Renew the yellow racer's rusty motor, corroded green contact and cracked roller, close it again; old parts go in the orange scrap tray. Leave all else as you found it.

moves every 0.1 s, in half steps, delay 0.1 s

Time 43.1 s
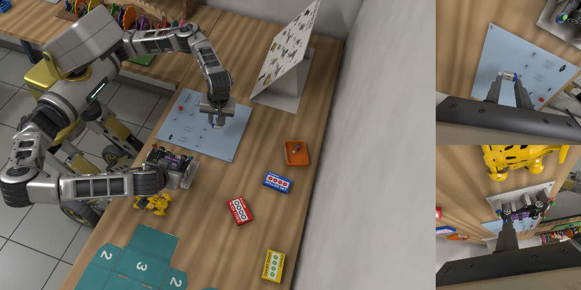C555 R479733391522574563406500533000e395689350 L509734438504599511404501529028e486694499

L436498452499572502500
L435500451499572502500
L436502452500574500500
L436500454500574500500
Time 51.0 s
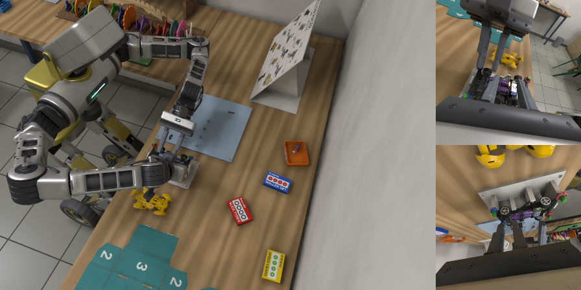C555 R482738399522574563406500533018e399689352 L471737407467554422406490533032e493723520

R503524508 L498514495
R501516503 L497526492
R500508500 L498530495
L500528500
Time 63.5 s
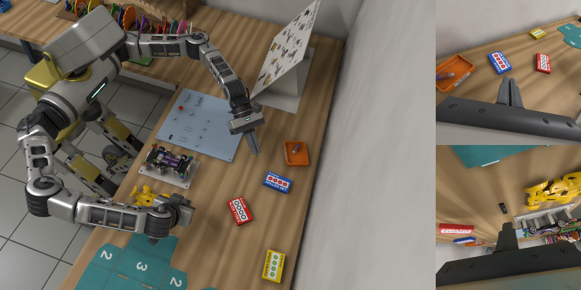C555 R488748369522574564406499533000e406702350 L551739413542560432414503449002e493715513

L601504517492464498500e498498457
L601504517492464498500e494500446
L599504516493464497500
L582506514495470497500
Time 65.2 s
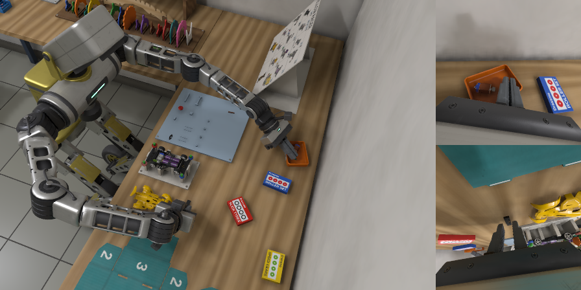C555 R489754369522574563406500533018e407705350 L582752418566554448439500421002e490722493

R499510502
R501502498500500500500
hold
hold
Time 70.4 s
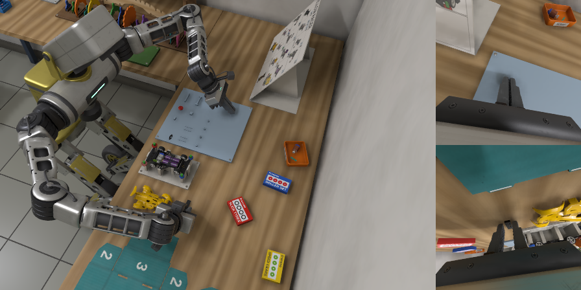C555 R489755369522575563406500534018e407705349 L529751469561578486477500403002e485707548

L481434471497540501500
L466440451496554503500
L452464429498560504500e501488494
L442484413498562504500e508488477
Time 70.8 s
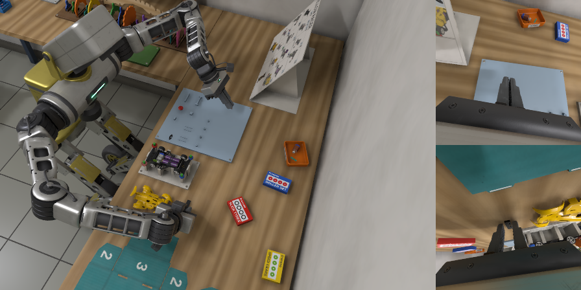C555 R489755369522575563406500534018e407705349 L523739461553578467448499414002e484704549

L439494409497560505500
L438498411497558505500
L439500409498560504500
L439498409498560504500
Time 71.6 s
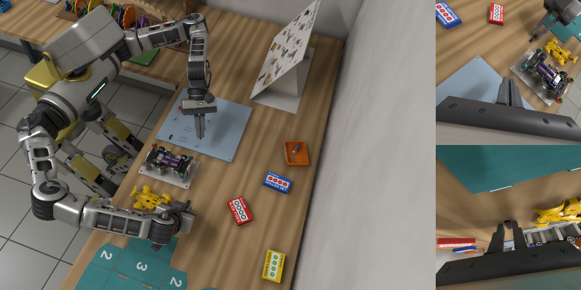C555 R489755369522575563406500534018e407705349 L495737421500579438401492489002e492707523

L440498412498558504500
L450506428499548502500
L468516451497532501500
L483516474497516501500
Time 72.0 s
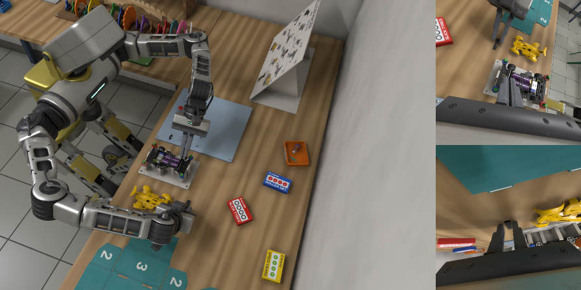C555 R489755369522575563406500534018e407705349 L483738403473578443405489530002e492711504

L494510490500506500500
hold
hold
hold
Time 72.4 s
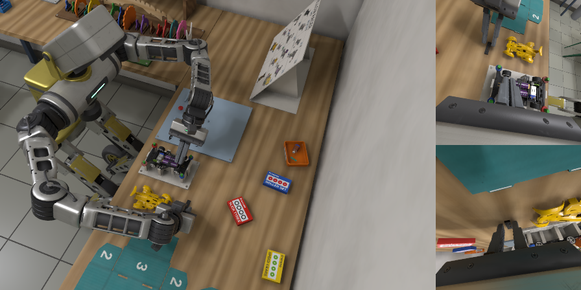C555 R489755369522575563406500534018e407705349 L482740402471578444406489533002e492712503

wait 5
L501504503
L501508503498500499500
L500510500
L498508499
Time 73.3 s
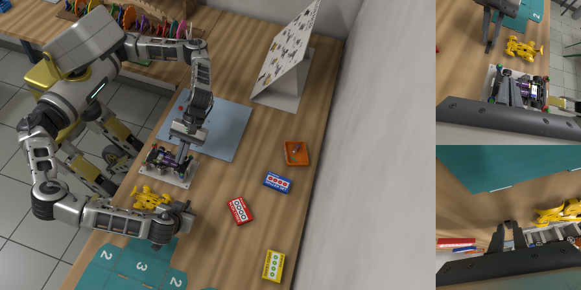C555 R489755369522575563406500534018e407705349 L482741402472577443406490533002e492713504

hold
hold
L497502501
hold
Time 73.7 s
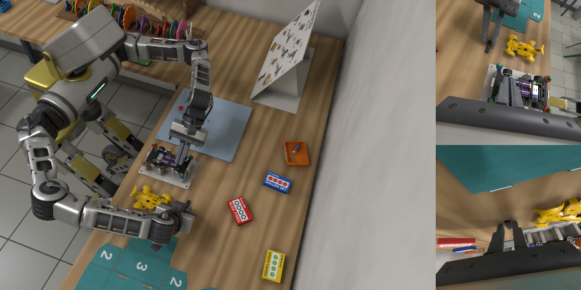C555 R489755369522575563406500534018e407705349 L482741402472577443406490533002e492713504

L497502501
L497502501
L497500501498500495500
L497500501496502489500
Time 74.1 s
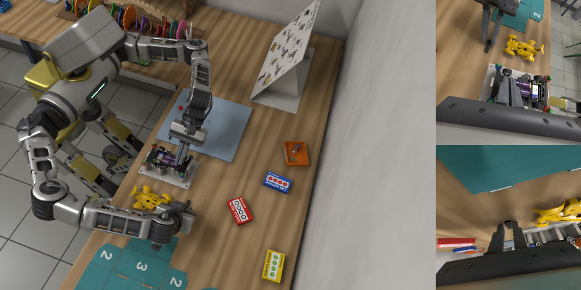C555 R489755369522575563406500534018e407705349 L482742402473577443406492532002e492713504

L497500501495502487500e500488509
L500500500496500489500
L500500500498500495500
L503502499
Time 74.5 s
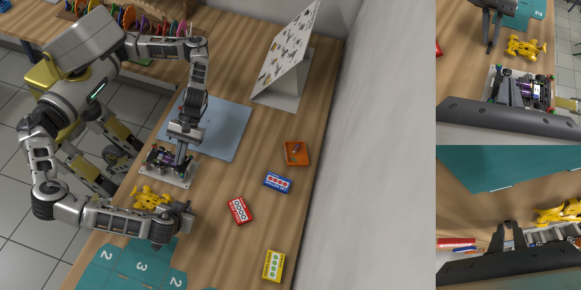C555 R489755369522575563406500534018e407705349 L482742402479578441406500533002e492712506

hold
L500504500
L500506500
L500508500
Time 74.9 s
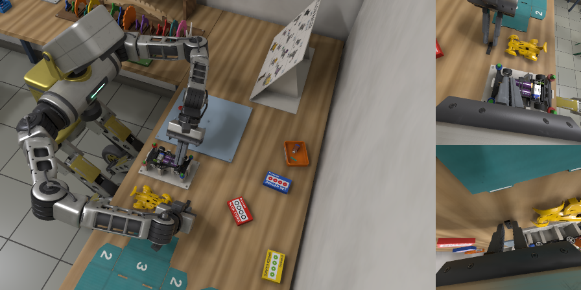C555 R489755369522575563406500534018e407705349 L482742402479577440406500533002e492712506

L500508500
hold
hold
L500500500500500500500
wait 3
R500500500500500500482 L500500500500500500510
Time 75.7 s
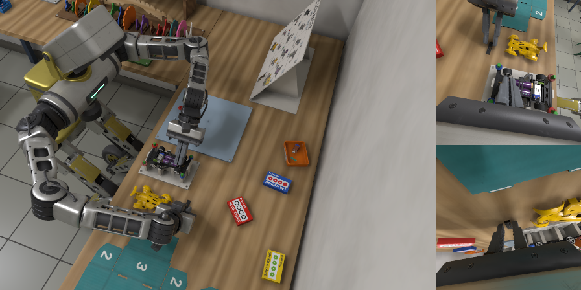C555 R489755369522575563406500534018e407705349 L482742402479577440406500533002e492712506

L500500500500500500506
hold
hold
hold
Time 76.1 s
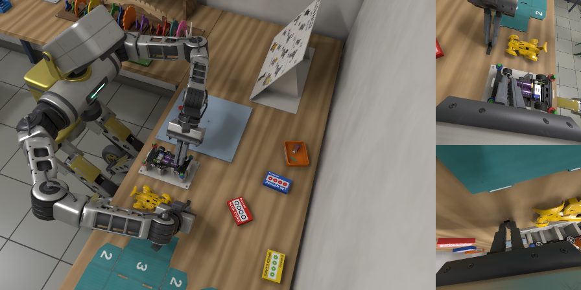C555 R489755369522575563406500534011e407705349 L482742402479577440406500533006e492712506

hold
R499494502 L502496501
R499474502 L503484504497500501500
R497450507497500501500 L507472514489500504500
R495430520495500502500 L515466529473500509500
R491426542492500503500 L523468540463500513500
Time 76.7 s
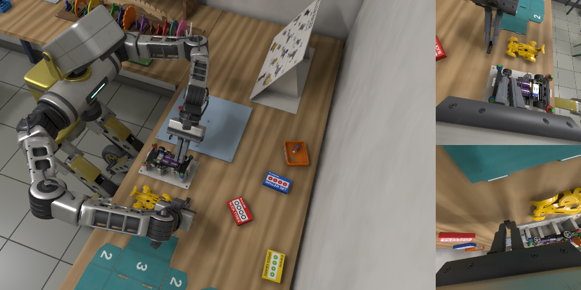C555 R488748370522576562406500534011e405700350 L483738404477573435406500533006e493715513

R485442573492498503500 L522476537465500512500
R478464593492498503500e480456508 L517484526474500508500
R476480602492500503500e485456513 L507492512487500505500
R479492592493500501500e491464514
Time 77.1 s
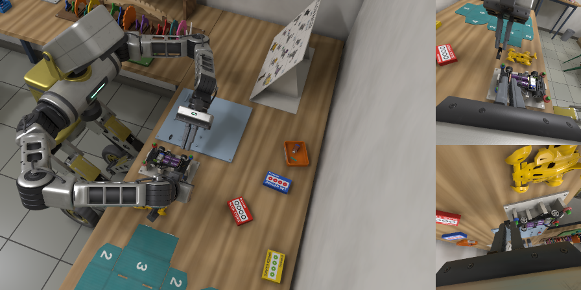C555 R485737387520580557406500533011e401690352 L487733411473554421406501533006e493723524

R485508564495498502500
R492516536
R498512514
R498504504
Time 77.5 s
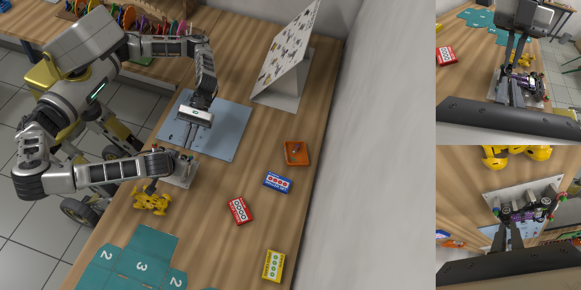C555 R482738400519582554405500532011e402688354 L487733411472554420406500533006e493723524

hold
hold
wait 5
R500502500
R502506501
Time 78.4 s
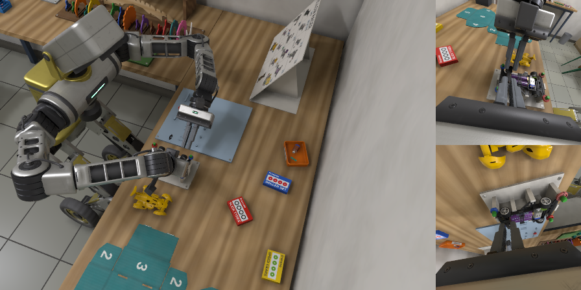C555 R482738400519582554405500532011e402688353 L487733411472554421406500533006e493723524

R502508501
R500506500
R499504502
R502502505
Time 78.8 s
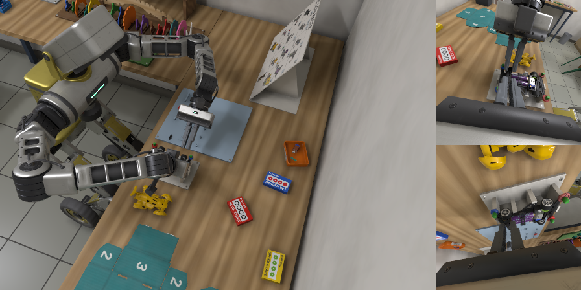C555 R482740400519582554405500532011e402688353 L487733411472554421406500533006e493723524

R504502506502500501500
R502502505503500499500
R501502503508500497500
R500504500513500495500
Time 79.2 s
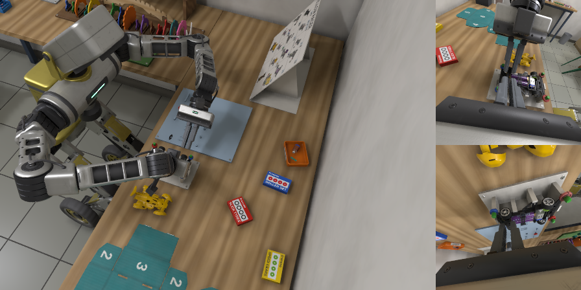C555 R483740401519581555405500532011e402689353 L487733411472554421406500533006e493723524

R500506500511500496500
R500504500507500499500
R500504500505500498500
R499506497505500498500
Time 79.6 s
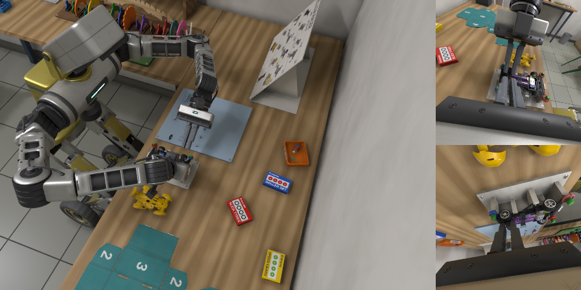C555 R483741401521576561405500532011e401693351 L487733411472554421406500533006e493723524

R499506497505500498500
hold
R498504499
hold
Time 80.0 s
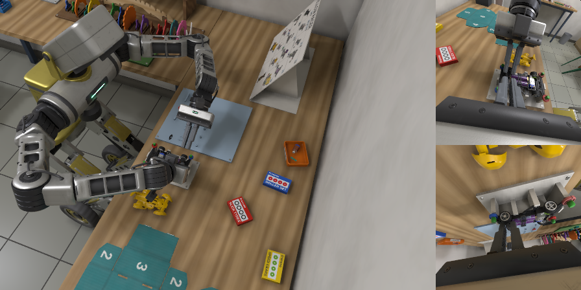C555 R482742401522574564405500532011e400694350 L487733411472554421406500533006e493723524

hold
R500502500497500501510 L500500500500500500494
R500502500497500501507
R500500500
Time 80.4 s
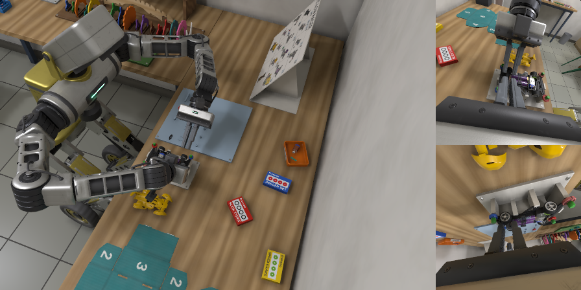C555 R482742401522574563405500533018e400694350 L487733411472554421406500533000e493723524

hold
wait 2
R500498500
R496486500496494498500
R490474502491484496500
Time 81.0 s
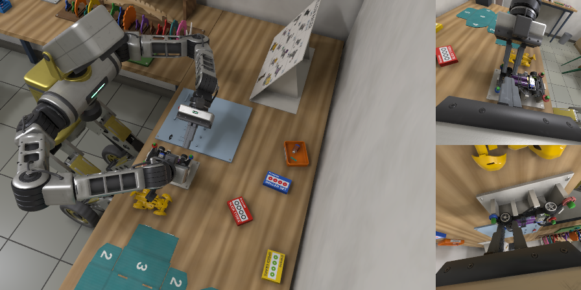C555 R482742401522575563405500532018e400693350 L487733411472554421406500533000e493723524

R479476501480470491500
R471486502471456486500 L500502496
R463494504466446484500e502474514 L492510474
R461498503464442483500e498470514 L484518455
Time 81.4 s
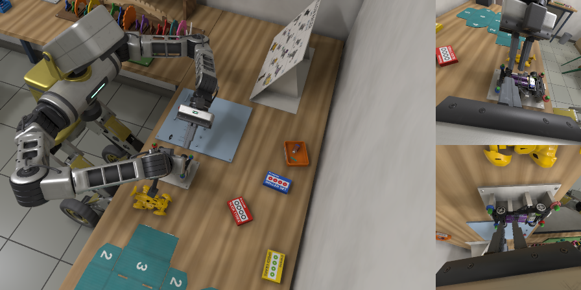C555 R476737401511585551401514499018e401689353 L487734409472554421406500533000e493723522

R459498503464442483500 L483526457
R459498503462442482500 L490534469
R461498503462442482500 L496532485e500508491
R461498503462442482500 L497526496
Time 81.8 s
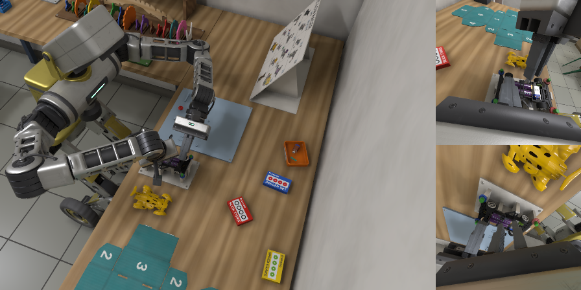C555 R467737402506596528415519451018e399683355 L484741402472554421406500533000e493725516

R459498503462440482500e483476508 L499514502
R459498503464442483500e479476508
R463500503466444484500e478480505
R466502502467448485500
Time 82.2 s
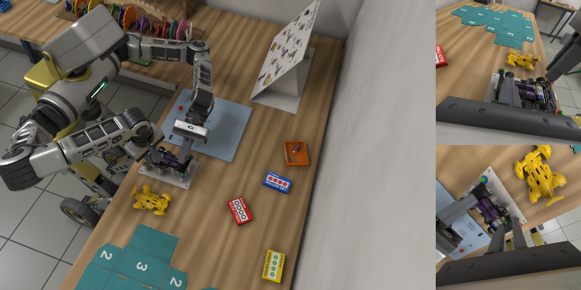C555 R459737403511599506443511419018e395679356 L484741402472553420406501533000e493725517

R475508501475462488500
R484514501484476492500
R493512501493488497500
hold
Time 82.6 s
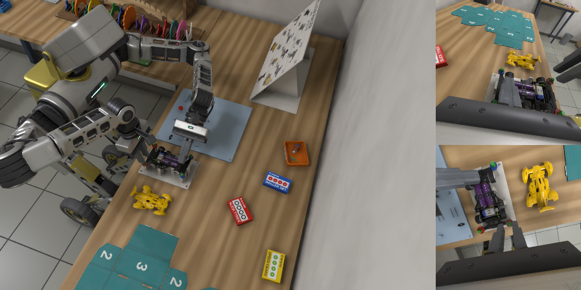C555 R454739403519598493467500406018e392678356 L484741402472553420406501533000e493725517

hold
hold
hold
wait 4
R501512498502498501500 L497494501
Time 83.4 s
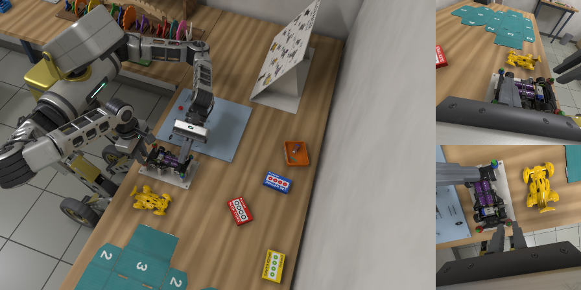C555 R454739403519598493467500406018e393678356 L484741402472553420406501533000e493725517

R501524498 L489478504503504499500
R499524497 L464470511500520500500
R500516500 L438480524500534500500
R500510500 L426496525500540500500
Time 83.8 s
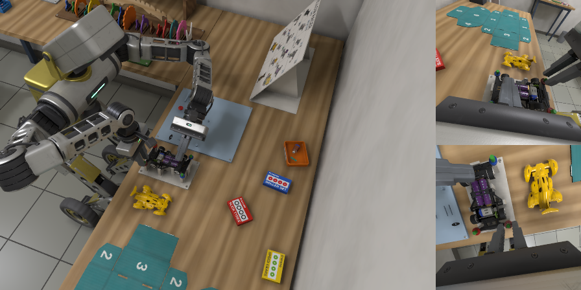C555 R454743403519598494468500405018e393680355 L478737404464554423409500542000e493725516

L428506521500538500500
L453520511500524500500e499512488
L483532503
L497534501
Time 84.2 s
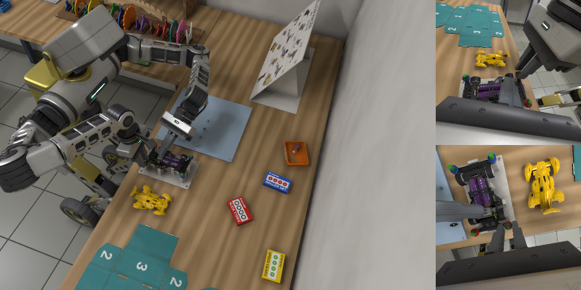C555 R454744403519598494468501405018e393680355 L466739407449554433421501561000e493729514

L500528500
L501530503504502500500
hold
L502530501507500499500
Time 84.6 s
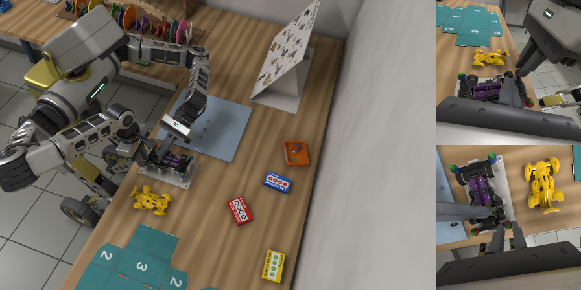C555 R454744403519598494468500405018e393680355 L466741408448551432421501562000e493730515

hold
R503500499500498500482
hold
hold
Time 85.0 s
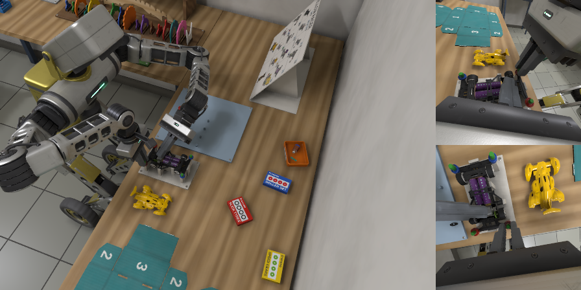C555 R454744403519598494469500405008e394680355 L466741408448551432421501561000e493731515

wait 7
R503490499
R501480498
R501464498e488486506
R501456498e488482507
